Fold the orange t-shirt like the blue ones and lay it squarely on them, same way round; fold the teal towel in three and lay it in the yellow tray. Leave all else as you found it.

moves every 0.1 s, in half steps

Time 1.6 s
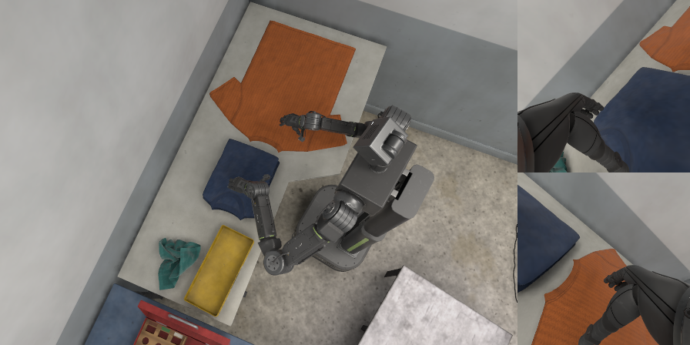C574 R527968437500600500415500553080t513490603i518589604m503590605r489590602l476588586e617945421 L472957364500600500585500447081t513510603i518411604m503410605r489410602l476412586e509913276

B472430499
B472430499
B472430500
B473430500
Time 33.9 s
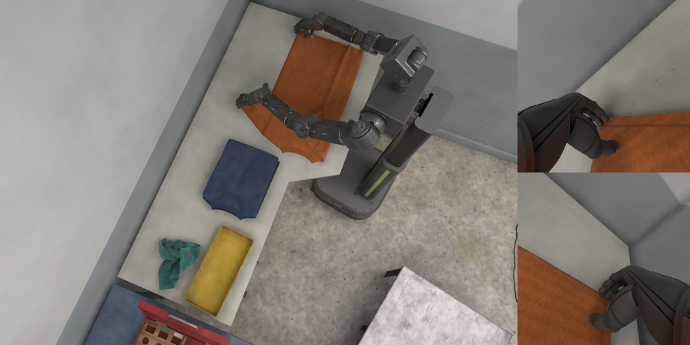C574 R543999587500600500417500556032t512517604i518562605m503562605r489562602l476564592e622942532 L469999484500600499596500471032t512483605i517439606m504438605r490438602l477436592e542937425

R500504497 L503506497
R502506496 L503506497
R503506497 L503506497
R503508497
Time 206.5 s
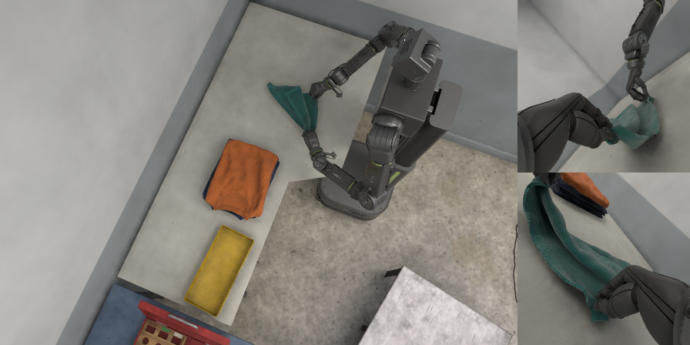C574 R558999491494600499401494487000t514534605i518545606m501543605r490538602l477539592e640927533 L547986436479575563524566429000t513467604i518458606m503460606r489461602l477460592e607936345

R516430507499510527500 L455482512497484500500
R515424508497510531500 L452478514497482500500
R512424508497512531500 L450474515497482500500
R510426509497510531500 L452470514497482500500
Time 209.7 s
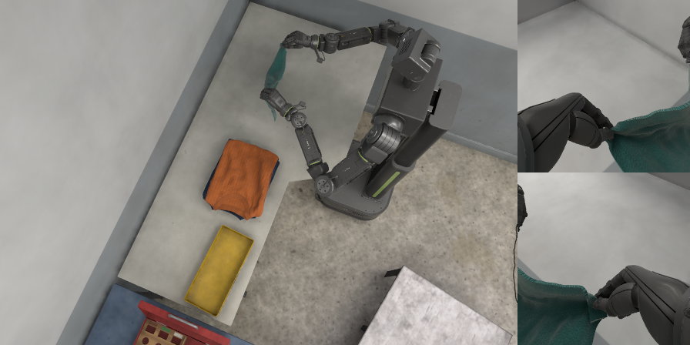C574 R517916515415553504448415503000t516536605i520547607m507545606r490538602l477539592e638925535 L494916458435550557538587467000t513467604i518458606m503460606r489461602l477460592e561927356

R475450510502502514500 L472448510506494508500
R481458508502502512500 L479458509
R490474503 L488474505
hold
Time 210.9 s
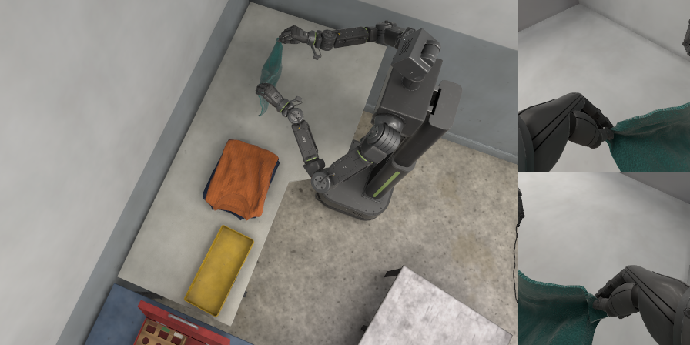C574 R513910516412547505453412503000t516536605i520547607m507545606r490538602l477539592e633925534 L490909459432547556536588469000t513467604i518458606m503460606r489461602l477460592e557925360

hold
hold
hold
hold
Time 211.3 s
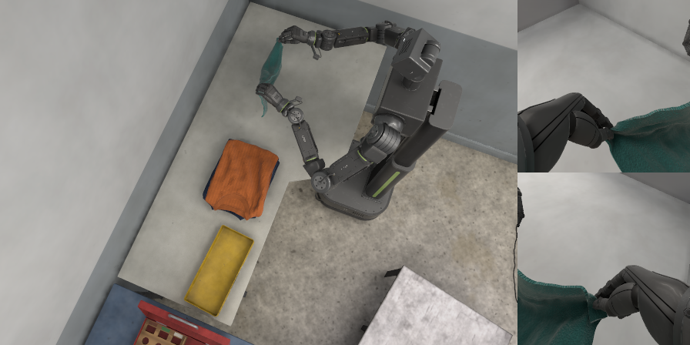C574 R513910516412547505453412503000t516536605i520547607m507545606r490538602l477539592e633925534 L490909459432547556536588469000t513467604i518458606m503460606r489461602l477460592e557925360

hold
hold
hold
hold
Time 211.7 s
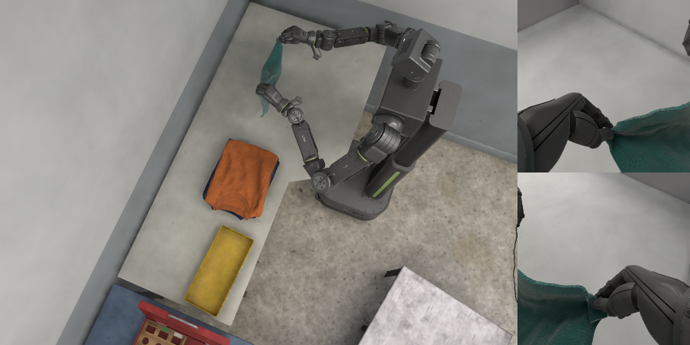C574 R513910516412547505453412503000t516536605i520547607m507545606r490538602l477539592e633925534 L490909459432547556536588469000t513467604i518458606m503460606r489461602l477460592e557925360

hold
hold
hold
hold
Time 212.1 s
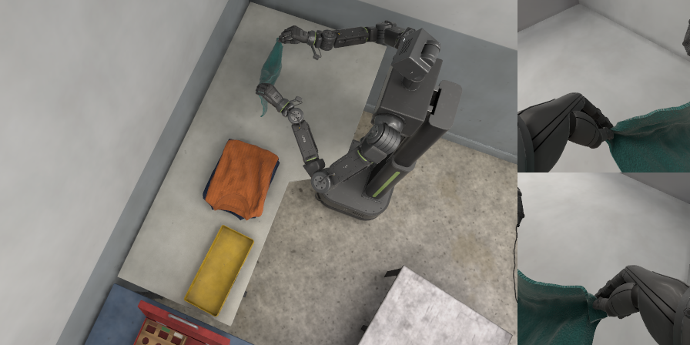C574 R513910516412547505453412503000t516536605i520547607m507545606r490538602l477539592e633925534 L490909459432547556536588469000t513467604i518458606m503460606r489461602l477460592e557925360

hold
hold
hold
hold
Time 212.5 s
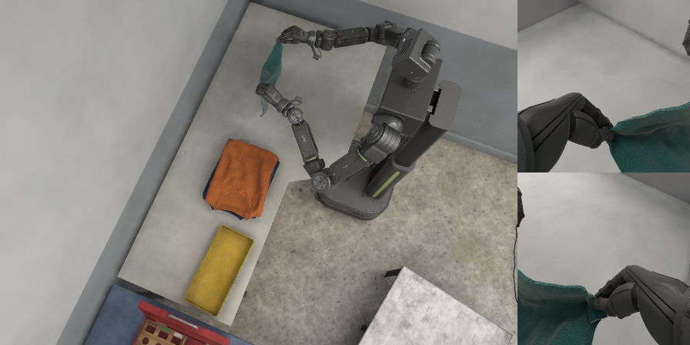C574 R513910516412547505453412503000t516536605i520547607m507545606r490538602l477539592e633925534 L490909459432547556536588469000t513467604i518458606m503460606r489461602l477460592e557925360

hold
hold
hold
hold
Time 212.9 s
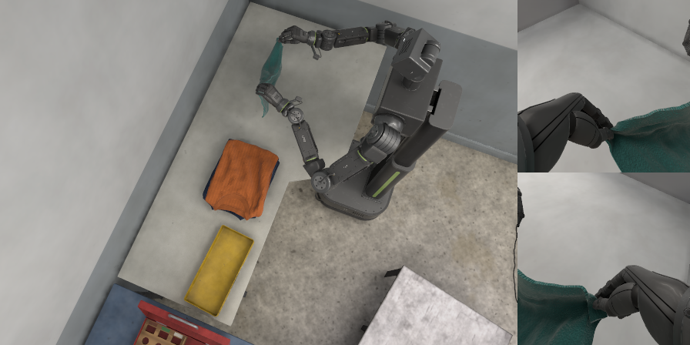C574 R513910516412547505453412503000t516536605i520547607m507545606r490538602l477539592e633925534 L490909459432547556536588469000t513467604i518458606m503460606r489461602l477460592e557925360

hold
hold
hold
hold
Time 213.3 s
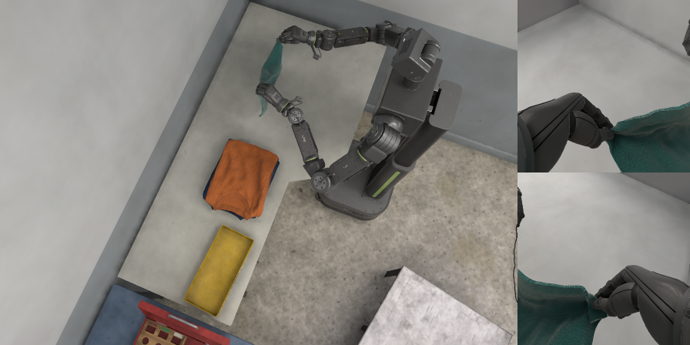C574 R513910516412547505453412503000t516536605i520547607m507545606r490538602l477539592e633925534 L490909459432547556536588469000t513467604i518458606m503460606r489461602l477460592e557925360

hold
hold
hold
hold
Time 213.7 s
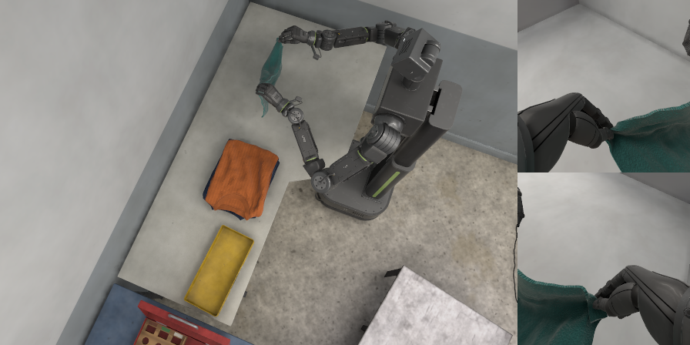C574 R513910516412547505453412503000t516536605i520547607m507545606r490538602l477539592e633925534 L490909459432547556536588469000t513467604i518458606m503460606r489461602l477460592e557925360

hold
hold
R496508501500500500500e493498501 L494508499
R489518506e489502496 L488518502
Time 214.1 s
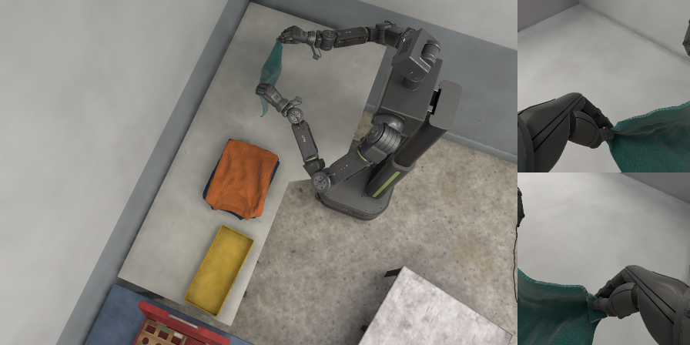C574 R513911516412547505453412503000t516536605i520547607m507545606r490538602l477539592e633925534 L490910459432547556536588469000t513467604i518458606m503460606r489461602l477460592e557925360

R481532511500500497500e485508489 L480534504500500497500
R477544514 L475546505
R477552514499500496500 L474556503499498496500
R483556511499500496500 L480560501497498497500
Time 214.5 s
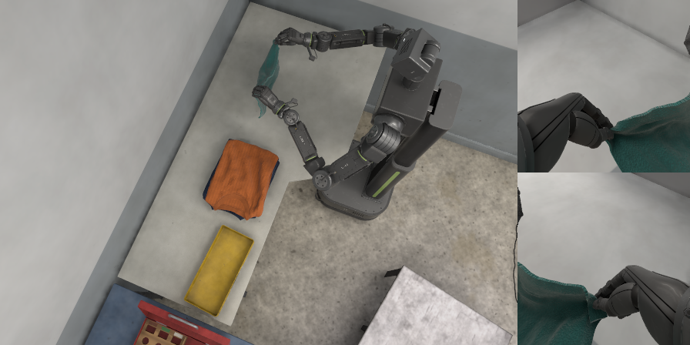C574 R509917518413548505452413503000t516536605i520547607m507545606r490538602l477539592e631927531 L486916460433548556537588469000t513467604i518458606m503460606r489461602l477460592e559928363

R491558508501502494500 L489562499496498495500
R500560503501502494500 L499562498496500495500e522518513
R510560497501502492500 L509562495495500494500e522516505
R520560493499500490500 L518562490494500492500
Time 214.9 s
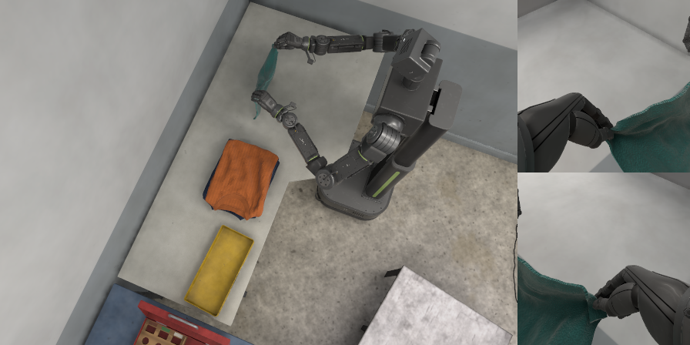C574 R509928519415552506448415503000t516536605i520547607m507545606r490538602l477539592e632931526 L485928460434552555540586467000t513467604i518458606m503460606r489461602l477460592e563932365

R529562488499500490500 L528560487494500492500
R535562486499500490500 L534560485492500491500
R538560484498500488500 L538558484492500491500
R540558485498500488500 L538558484492500491500
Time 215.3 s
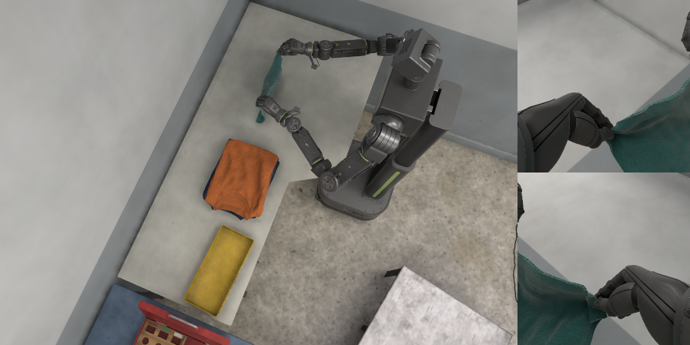C574 R514938517418557505443418504000t516536605i520547607m507545606r490538602l477539592e637934523 L490938458437557553544582464000t513467604i518458606m503460606r489461602l477460592e568934363

R540556485500500487500 L538556484492500491500
R540552485500500487500 L540554485492500491500
R540550482500500487500 L541550484492500491500
R544550481500500487500e532498504 L544550481491500489500e519502476
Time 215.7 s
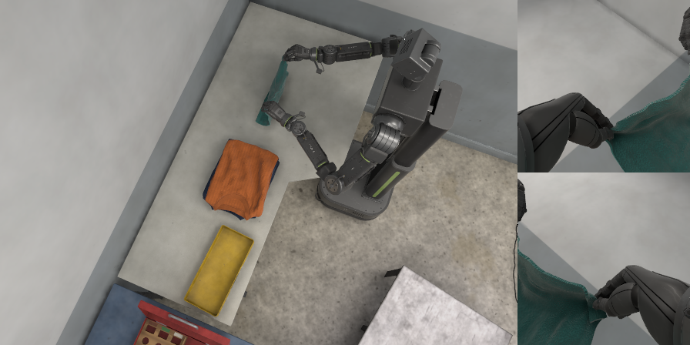C574 R520947515422563505437422504000t516536605i520547607m507545606r490538602l477539592e642935522 L497947455440563550548578460000t513466604i518458606m503460606r489461602l477460592e573936361

R546548480498500486500e534496506 L547548482491500489500e518500475
R549546480498500486500e535496505 L547548482491500489500e518498475
R549546477498500486500e534496500 L549548480491500489500e522500476
R549546480500500487500e536498499 L549546480491500489500e522500476
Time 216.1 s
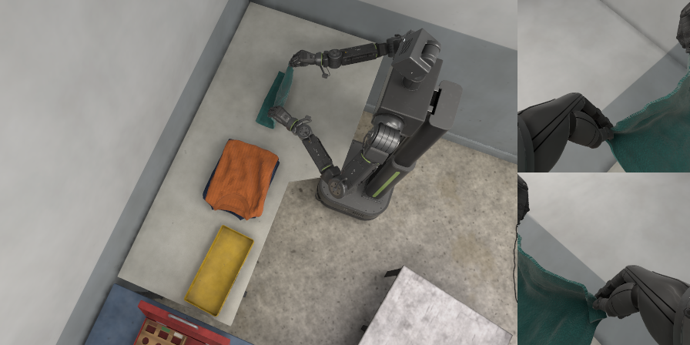C574 R528956512428569505431428505000t516535605i519547607m507545606r490538602l477539592e648935523 L504956452444568547553573457000t513466604i518458606m503460606r489461602l477460592e577936357

R550546479500500487500 L551546481491500489500e523500478
R550546479500500487500 L551546481491500489500e523500478
R550544479498500486500 L551544481491500489500e523498478
R550544479498500486500 L551544481491500489500e522498479
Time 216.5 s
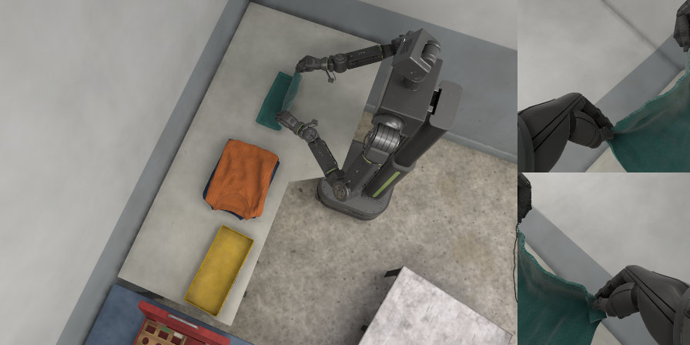C574 R536963508433574505426433505000t516535605i519547607m507545606r490538602l477539592e654935522 L513963449448574543557567453000t513466604i518458606m503460606r489461602l477460592e581936353

R550544479498500486500 L549544480491500489500e520498481
R550544479498500486500 L550544479491500489500e522498482
R550542479498500486500 L549542480491500489500e522498482
R550542479498500486500 L551542481491500489500e522496482
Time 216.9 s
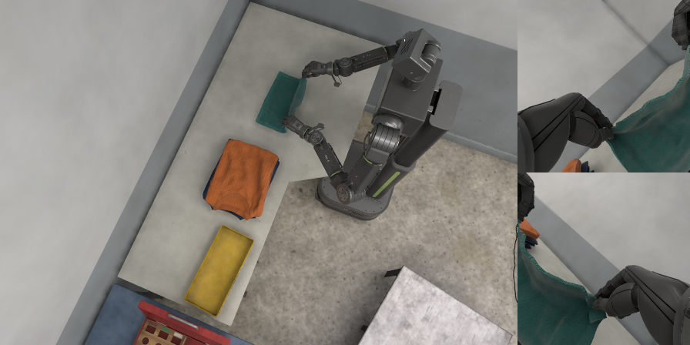C574 R545971505439579504421439506000t516535605i519547607m507545606r490538602l477539592e660934521 L521971446453579539561561450000t513466604i518458606m503460606r489461602l477460592e585936350

R550540479500500484500 L551542481491500489500
R552542478500500484500 L553542479491500489500
R552540478500500484500 L553540479491500489500
R552540478498500486500 L553540479490500488500
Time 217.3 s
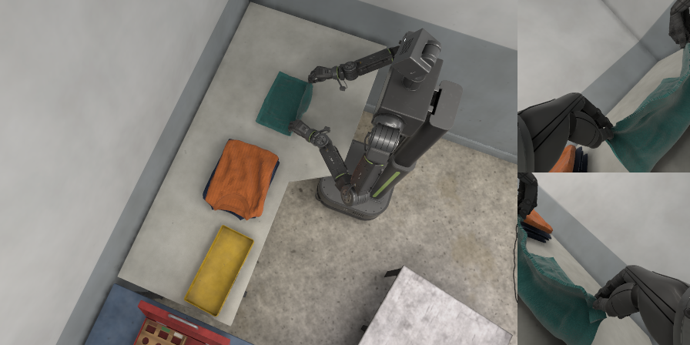C574 R553978502446584504416446506000t516535605i519547607m507545606r490538602l477539592e664933521 L529978443458584535565555447000t513466604i518458606m503460606r489461602l477460592e589935347

R552538478500500487500 L551538481491500489500
R547536479500500487500 L549536480491500489500
R541530481499498490500 L543530483492500491500
R533522486498498491500 L533522486
